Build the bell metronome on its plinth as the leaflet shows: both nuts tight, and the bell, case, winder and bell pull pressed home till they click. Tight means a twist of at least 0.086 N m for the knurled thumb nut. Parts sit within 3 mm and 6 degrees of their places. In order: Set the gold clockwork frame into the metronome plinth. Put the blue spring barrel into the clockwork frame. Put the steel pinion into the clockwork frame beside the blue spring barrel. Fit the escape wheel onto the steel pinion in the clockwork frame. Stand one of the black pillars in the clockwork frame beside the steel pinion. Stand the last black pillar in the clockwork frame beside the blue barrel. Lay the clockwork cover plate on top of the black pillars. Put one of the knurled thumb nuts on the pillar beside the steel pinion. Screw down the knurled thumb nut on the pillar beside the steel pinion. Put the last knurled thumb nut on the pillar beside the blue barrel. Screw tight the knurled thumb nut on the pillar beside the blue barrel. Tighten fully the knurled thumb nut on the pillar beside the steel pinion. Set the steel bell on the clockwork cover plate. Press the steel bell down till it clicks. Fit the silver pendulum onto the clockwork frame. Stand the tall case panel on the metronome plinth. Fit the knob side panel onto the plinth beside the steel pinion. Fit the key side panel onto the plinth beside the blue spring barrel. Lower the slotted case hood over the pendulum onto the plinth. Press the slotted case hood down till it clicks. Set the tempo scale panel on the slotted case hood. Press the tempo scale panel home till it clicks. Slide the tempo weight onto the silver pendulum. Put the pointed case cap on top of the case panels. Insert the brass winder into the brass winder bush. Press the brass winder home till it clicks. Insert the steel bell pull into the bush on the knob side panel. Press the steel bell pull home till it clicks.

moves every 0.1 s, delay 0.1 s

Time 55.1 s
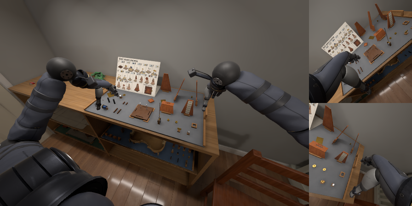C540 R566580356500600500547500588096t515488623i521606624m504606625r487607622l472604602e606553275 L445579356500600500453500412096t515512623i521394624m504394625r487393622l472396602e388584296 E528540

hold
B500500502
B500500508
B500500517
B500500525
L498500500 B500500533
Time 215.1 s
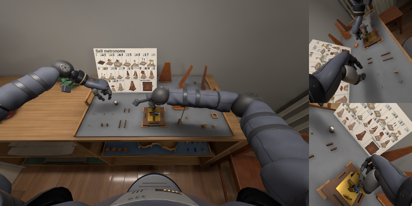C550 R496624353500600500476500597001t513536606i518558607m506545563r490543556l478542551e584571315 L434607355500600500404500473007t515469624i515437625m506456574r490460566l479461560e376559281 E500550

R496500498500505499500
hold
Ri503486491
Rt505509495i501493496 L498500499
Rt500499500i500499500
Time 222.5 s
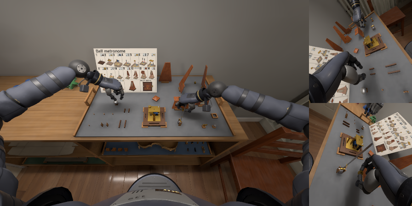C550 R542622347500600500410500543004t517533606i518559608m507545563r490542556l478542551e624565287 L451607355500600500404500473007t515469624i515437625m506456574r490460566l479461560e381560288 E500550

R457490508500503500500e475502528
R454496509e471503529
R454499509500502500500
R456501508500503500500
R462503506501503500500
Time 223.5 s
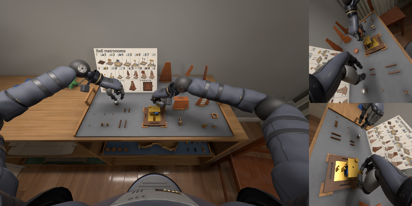C550 R508620353500600500413500549004t517533606i518559608m507545563r490543555l478542551e601568308 L452607355500600500404500473007t515469624i515437625m506456574r490460566l479461560e381560288 E500550

hold
R500502499
R500504499
R500504500
R500504500
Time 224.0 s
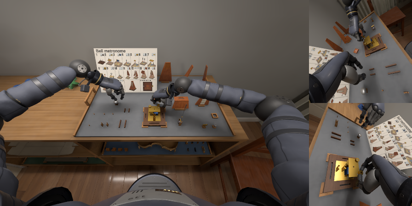C550 R508621353500600500413500549004t517533606i518559608m507545563r490543555l478542551e602568308 L452607355500600500404500473007t515469624i515437625m506456574r490460566l479461560e381560288 E500550

hold
hold
hold
R500502500
R500503500
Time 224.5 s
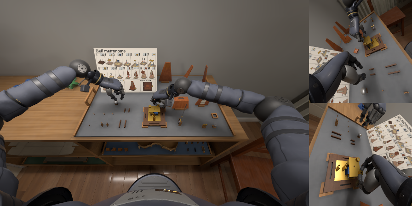C550 R508622353500600500413500549004t517533606i518559608m507545563r490543555l478542551e602569308 L452607355500600500404500473007t515469624i515437625m506456574r490460566l479461560e381560288 E500550

R500503500
hold
hold
R500500500500514500500t501503499i501496498
R501500500500528500500t500501500i500499500
R501500499500541500500e492522497
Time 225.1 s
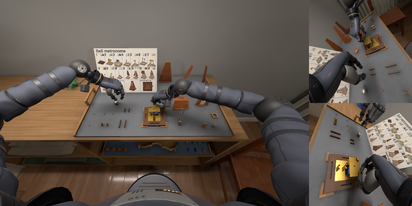C550 R508623353500600500420500560004t517533606i518559608m507545563r490543555l478542551e602570307 L452607355500600500404500473007t515469624i515437625m506456574r490460566l479461560e381560288 E500550

R501500499500550500500t500501500i500499500
R501500499500554500500
R500500499500555500500e463517511
R500500499500555499500e456511514
R500500499500554499500
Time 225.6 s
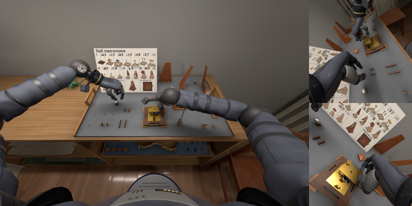C550 R509623353499600499490501599005t517533607i518559609m507545563r490543555l478542551e591580309 L452607355500600500404500473007t515469624i515437625m506456574r490460566l479461560e381560288 E500550

R499500499500551499500e452511509
R498501498500547499500t501502498i500498499e457495513
R498500498499541499500t501496500i500504499e466467521
R499500499499536499500t501495500i500504499e472453522
R500499500499527499500t501494501i500504499e479464514
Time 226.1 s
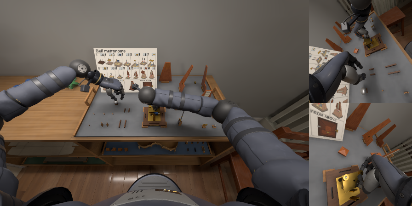C550 R509623352499600500575501566007t517531607i518561608m507545563r490543555l478542551e567573318 L452607355500600500404500473007t515469624i515437625m506456574r490460566l479461560e381560288 E500550

R501498500500514499500t500499499m500500501
Rt500502499m500499505r500499502l500499501
Rm500498507r500498506l501498505
Rm500498508r500496506l501497505
R499500500499493500500m500500506r500498506l501498506e505491502
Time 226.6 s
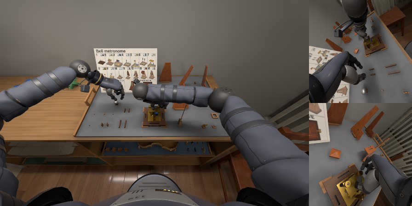C550 R509623352500600501586500550009t518530606i518564607m507543568r490542559l478541553e564570319 L452607355500600500404500473007t515469624i515437625m506456574r490460566l479461560e381560288 E500550

R500500500500481500500r500499504l500500503
R501499500500468500500m500501502r500501503l500500503
R502500500500457500500r500500502e536484498
R502500501500451500500r500500502
R501500501499449500500l500500501e544482492
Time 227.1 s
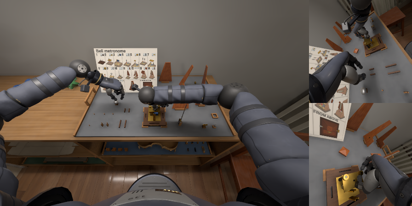C550 R509623352500600500557500582009t518530606i518564607m507544573r490540565l478539559e574564320 L452607355500600500404500473007t515469624i515437625m506456574r490460566l479461560e381560288 E500550

R500500501499449500500m500500501
R500499501500449501500e540484487
R500499501500449501500
R500499501500450501500
R500500501499454501500
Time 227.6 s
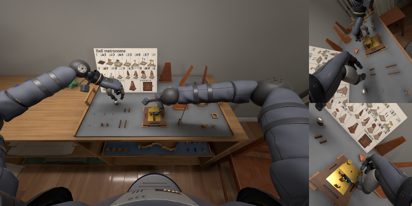C550 R509623353501600500458501591009t518530606i518564607m507544574r490540566l478539559e597554313 L452607355500600500404500473007t515469624i515437625m506456574r490460566l479461560e381560288 E500550

R499500501500461501500e510481496
R499499502500467501500
R499499502499470501500
R499499502499470501500
R499500501500470501500e499519500
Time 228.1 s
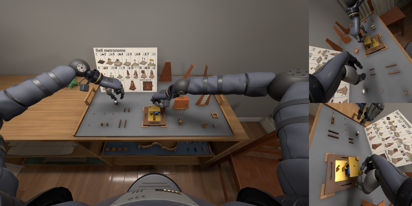C550 R509622353501600499411501546009t518530606i518564607m507544574r490540566l478539559e599547313 L452606355500600500404500473007t515469624i515437625m506456574r490460566l479461560e381560288 E500550

R499500500500469501500e498533499
R500500500500464500500e491541500
R499500499500457500500
R499501499500452500500
R498500499500449500500
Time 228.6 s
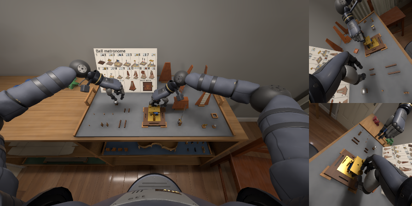C550 R508623353500600499402500480009t518530606i518564607m507544574r490540566l478539559e590564315 L452607355500600500404500473007t515469624i515437625m506456574r490460566l479461560e381560288 E500550

R498500499500448500500t500505500i500496500
R499500499500449500500
R499499499501454500500i500496500e451493512
R499499499501462499500t500500499i500500499m500500499
R499499500501483498500t500503498i500498498m500500497r500501498l501500498
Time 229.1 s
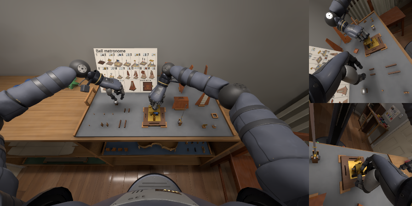C550 R508623352499600500454499411004t518533607i518561608m507544574r490540566l478539559e567564320 L452607355500600500404500473007t515469624i515437625m506456574r490460566l479461560e381560288 E500550

R500500500500509498500t500507496i501494496r500500497
R501500501501530499500t500509496i501493497m500500497r500500497l501501497
R502500501501543499500t500510496i501493498m500500497r500500497e546502491
R502500501501550500500m500500497r500500497l501500498
R502500501500552500500i501492497m500500497r500500497l500500498e551497485
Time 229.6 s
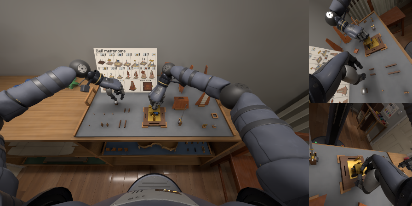C550 R508623353501600500424500435003t517534606i518560606m507544570r490540562l479540556e582565317 L452607355500600500404500473007t515469624i515437625m506456574r490460566l479461560e381560288 E500550

R501501501500550500500m500500497r500500497l500500498
R501501501501547500500m500500497l500500498
R502501500501544500500t502510495m500500497r500501497l500501498
R501501500500539500500e519482493
R501501500500535500500m500500497l500501498
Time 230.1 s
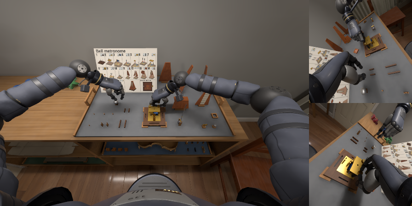C550 R508623353500600500400500509003t517534606i518560607m507544566r490540559l479540553e597561312 L452607355500600500404500473007t515469624i515437625m506456574r490460566l479461560e381560288 E500550

R501501499500534500500e507493497
R501501499500535500500m500501498r500501499l500501498
R501501499500536500500
R501501499500538499500
R501501499500544499500r499501499
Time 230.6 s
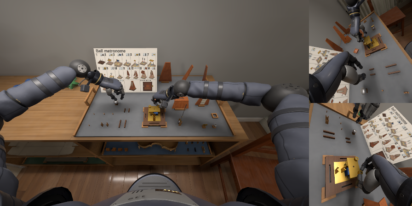C550 R509623353499600499426500567003t518534606i518560607m507545562r490542557l478542551e601558310 L452607355500600500404500473007t515469624i515437625m506456574r490460566l479461560e381560288 E500550

R500501499500550499500
R500501499500552499500e468515513
R500501499500552499500
R500501499500552499500
R499501499500552499500e453515511
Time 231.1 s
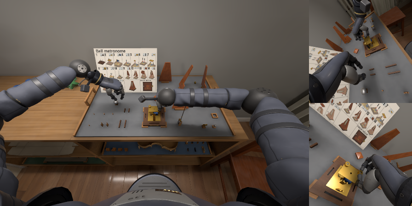C550 R509623352499600500514500599003t518534606i518559607m507545562r490543556l478542551e584568316 L452607355500600500404500473007t515469624i515437625m506456574r490460566l479461560e381560288 E500550

R499501499499552499500e452504511
R499501499499548499500t501505497i501495498e457490511
R499501499499540499500t500501500i500499500e463481510
R499500500499528499500t500499500i500501500e476484506
R500500500499514499500t500497500i499503500
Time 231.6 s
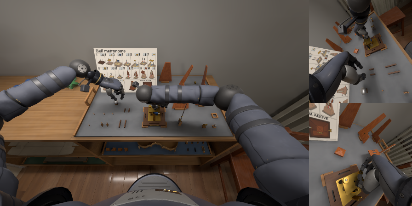C550 R509623352499600501579501561004t518534606i518560607m507545562r490543556l478542551e567566320 L452607355500600500404500473007t515469624i515437625m506456574r490460566l479461560e381560288 E500550

Ri500503500
Rt501498500
hold
R500499500500494500500m500499504r500500503l500499503e502490502
R500499500500482500500t500499500m500499506r500499504e510479503
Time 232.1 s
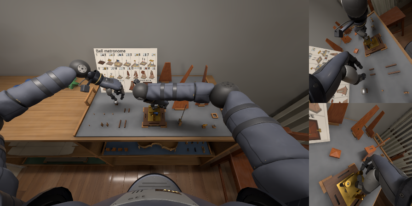C550 R509623352500600500586500551009t518530606i518563607m507545562r490543556l478542551e564564320 L452607355500600500404500473007t515469624i515437625m506456574r490460566l479461560e381560288 E500550

R501500500500469500500i499501501m499500507r500498507l501498506
R502500501500458500500m499500506l500499503e531482498
R502500501500452500500m500500506r500500504l501498504
R501499501500450500500m500500502r500500502l501499503
R500500501500449500500m500500502r500500502
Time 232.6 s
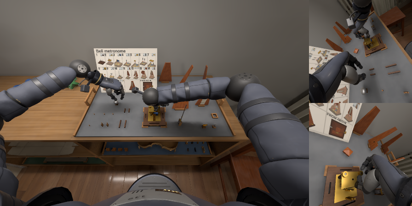C550 R509624352500600500534500594010t518530606i518564608m506544572r490541563l478539557e581554319 L452607355500600500404500473007t515469624i515437625m506456574r490460566l479461560e381560288 E500550

R500500501500448500500m500500502r500500502l500500502
R500500501500449501500m500500502r500500502
R500499501499450501500l500500501e528485488
R500499501499454501500
R499499502500463501500
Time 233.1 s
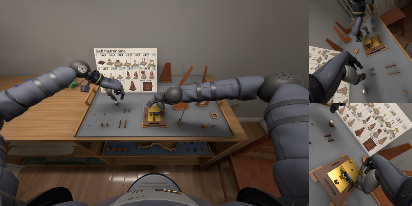C550 R509624352501600499452501588010t518530606i518564608m506544574r490541566l478539559e595549314 L452607355500600500404500473007t515469624i515437625m506456574r490460566l479461560e381560288 E500550

R499499502500471501500
R499499501500473501500e496484501
R499500501500474501500
R499499502500474500500e502515500
R499499501500474500500e506532498
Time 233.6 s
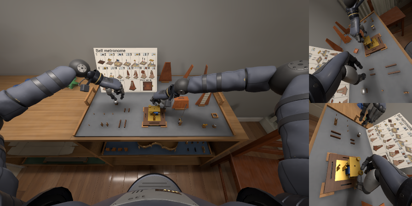C550 R509623353500600500412500547010t518530606i518564608m506544574r490541566l479539560e596541313 L452606355500600500404500473007t515469624i515437625m506456574r490460566l479461560e381560288 E500550

R501501499500473500500e504538497
R500501499500467500500e495545499
R499499500500459500500
R499501499500452500500
R498500500500449500500
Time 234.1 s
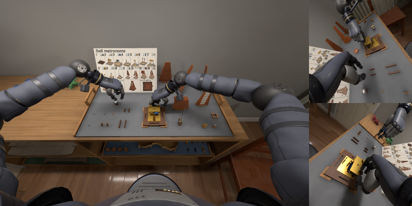C550 R508623353500600500402500482010t518529606i517564608m506544574r490541566l479539560e591562315 L452606355500600500404500473007t515469624i515437625m506456574r490460566l479461560e381560288 E500550

R498501499500449500500t499502500i500499500
R499500499500449500500t500504498i501496498m500500499r500500499l500500499e447498515
R499499499500453499500t500503500i501496500m500500501r500499500l501500500
R499499499501461499500t500502499i500497499m500499500
Rt500505498i500496498m500500498r500500498l500501498
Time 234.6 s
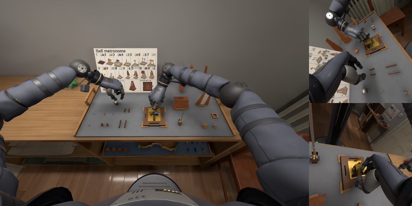C550 R508623353499600499447499415006t518532606i518561607m506544574r490541566l478539559e571563320 L452607355500600500404500473007t515469624i515437625m506456574r490460566l479461560e381560288 E500550

R501500500501506498500t500509496i501493496m500500497r500500497l501500497
R502500501500529498500t501509496m500500497e529500496
R502500501500543499500t501510496i501492497m500500497r500500497l501501497
R502500501501549499500m500500497r500500497l500500497
R502500500501552500500m500500497e552497485
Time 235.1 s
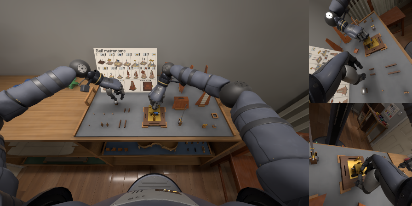C550 R508623353501600499426500433003t517534606i518560607m506543570r490540562l479540556e581564318 L452607355500600500404500473007t515469624i515437625m506456574r490460566l479461560e381560288 E500550

R502501500501552500500m500500497r500500497l500500498
R502501500501551500500m500500497l500501498e539486486
R501501500501547501500e529477490
R501501500500540501500m500500497r500501498l500501498
R501500499500534501500e512486495
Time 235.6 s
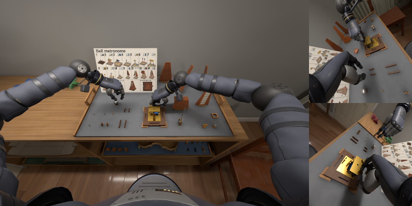C550 R508623353501600500400501509003t517534606i518560607m506543566r490540559l479540553e597558313 L452607355500600500404500473007t515469624i515437625m506456574r490460566l479461560e381560288 E500550

R501501499500532500500e508494496
R501501499500532500500t502509495m500501498r500501499l500501499
R501501499501533499500
R500501499501535499500
R500501498500540500500m500501500r500501499
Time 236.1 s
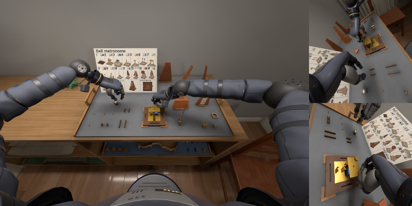C550 R509623353500600499428501570003t518534606i518560607m506544563r490541557l478542551e600556311 L452607355500600500404500473007t515469624i515437625m506456574r490460566l479461560e381560288 E500550

R500500498500546500500
R500500499501549499500
R499500499501551499500e464514514
R499500499500551500500
R499500499500551499500
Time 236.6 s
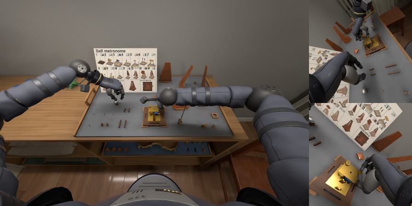C550 R509623353499600500497500600004t518534606i518559607m506545563r490542556l478542551e590563315 L452607355500600500404500473007t515469624i515437625m506456574r490460566l479461560e381560288 E500550

R498500499500551499500e453512510
R498501499500550499500t501507497i501494497r500501500e454495511
R498500499500543499500t500502499i500498499r500501500e461483510
R499500500499533499500t500499500i500501500r500499500e468479508
R499500500499519499500t501497500i500502500r500499500
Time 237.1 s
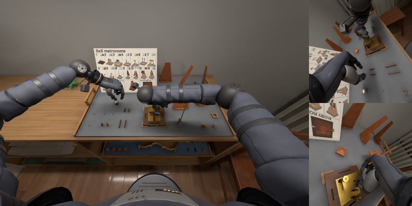C550 R509623352499600501576500565004t517534606i518560607m506545563r490543556l478542551e568564320 L452607355500600500404500473007t515469624i515437625m506456574r490460566l479461560e381560288 E500550

Rt501496501i500503500
Rt501497500
R500500500500500500500t500499500
Rm500499505r500498502l500499501
Rm500499506r500499506l501498505
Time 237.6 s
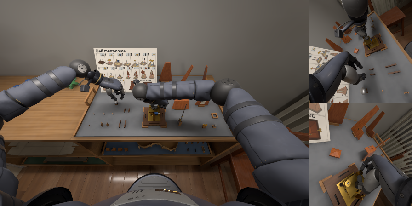C550 R509623352500600500586500551010t518530606i518563607m506545563r490542556l478542551e563561321 L452607355500600500404500473007t515469624i515437625m506456574r490460566l479461560e381560288 E500550

R500500500500498500500i500501500m500500506l500499504
R501500500500487500500m500500506r500500504l500499503
R501499501500475500500m500499505r500500502l501498503e519488500
R501499501500462500500m500499504r500500502l501498503
R501500501500454500500e537483496
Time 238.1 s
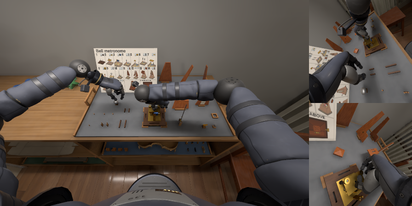C550 R509623352500600500570500571009t518530606i518564607m506544573r491540563l479539556e570558321 L452607355500600500404500473007t515469624i515437625m506456574r490460566l479461560e381560288 E500550

R501500501500450500500m500500501r500500502
R501499501500449500500r500500502l500501501e543485490
R501500501499449500500
R500500501499449501500l500501501e539487486
R499499501500449501500l500500501
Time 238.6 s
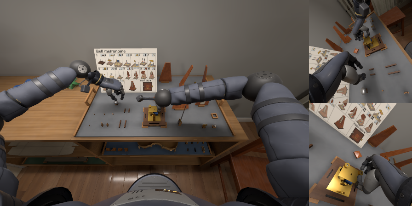C550 R509624353501600499495501600009t518530606i518564607m506543574r491541565l479539558e587552317 L452607355500600500404500473007t515469624i515437625m506456574r490460566l479461560e381560288 E500550

R499500501500451501500l500500501e521481490 Le500501500
R500500501500460501500e509475495
R500499502500470501500
R499499501500475501500
R499499501499475501500
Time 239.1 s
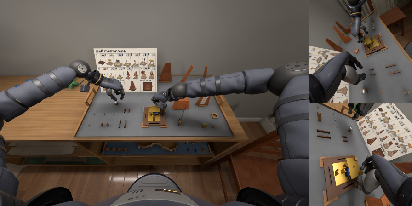C550 R509624353501600500425501567009t518530606i518564607m506543574r491541566l479539559e596541314 L452607355500600500404500473007t515469624i515437625m506456574r490460566l479461560e381560288 E500550

R500499501500475500500e500502500
R500499501501476500500e506525499
R500501500500476500500e509539497 Le500500500
R500500500499475500500e505542497
R499500499500469500500e496545499
